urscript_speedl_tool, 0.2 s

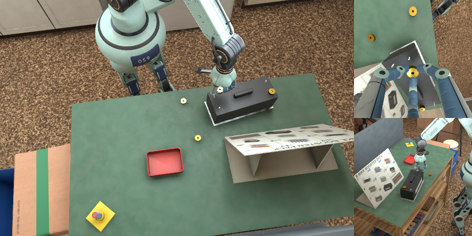R 139 944 523, 1 100 0, 62 -1 79, 19, tips 0 -18 146, 16 8 147, -15 9 147. Base. Camera 1097, -3 92 39, 100 3 0

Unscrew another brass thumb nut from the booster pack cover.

speedl(in_tool([0.156, -0.243, 0.013, 0.02, 0.01, 2.06]), a=5)
rq_move(246)
set_thumb([0.000, 0.000, 0.000])
set_index([0.000, 0.000, 0.000])
set_middle([0.000, 0.000, 0.000])
set_base([0.000, 0.000, 0.00])
